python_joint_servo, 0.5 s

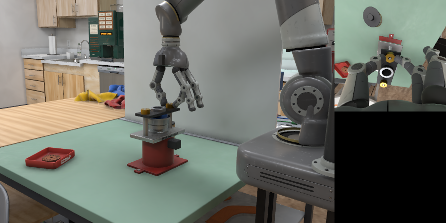R joints -18 8 -20 114 -16 69 146, 505 -10 205, 0 0 -100, -98 -19 0, 22, tips 0 -24 175, 30 95 176, 0 21 178, -30 95 177. Torso joints 688. Camera -218 831 415, 64 -74 -22, -75 -66 1
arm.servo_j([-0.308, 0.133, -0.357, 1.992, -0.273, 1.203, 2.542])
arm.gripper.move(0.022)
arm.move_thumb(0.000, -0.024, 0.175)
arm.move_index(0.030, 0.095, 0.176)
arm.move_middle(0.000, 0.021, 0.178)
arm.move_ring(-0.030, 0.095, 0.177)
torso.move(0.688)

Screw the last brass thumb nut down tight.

arm.servo_j([-0.310, 0.133, -0.358, 1.990, -0.274, 1.205, 2.559])
arm.gripper.move(0.032)
arm.move_thumb(0.000, -0.028, 0.176)
arm.move_index(0.030, 0.102, 0.173)
arm.move_middle(0.000, 0.027, 0.178)
arm.move_ring(-0.030, 0.102, 0.173)
